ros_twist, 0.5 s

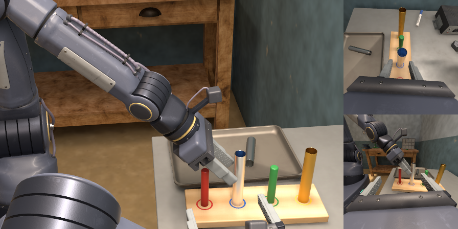R 454 -86 145, -8 99 -7, 99 8 10, 110. L 485 63 109, 66 -6 -75, -9 -100 0, 45. Camera 336 -625 671, 5 85 -53, 100 -8 -3

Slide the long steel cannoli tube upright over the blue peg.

right_twist: {linear: {x: 0.000, y: 0.000, z: 0.000}, angular: {x: 0.00, y: 0.00, z: 0.00}}
right_gripper: {position: 0.110}
left_twist: {linear: {x: -0.080, y: 0.007, z: 0.138}, angular: {x: 0.00, y: 0.00, z: 0.00}}
left_gripper: {position: 0.045}
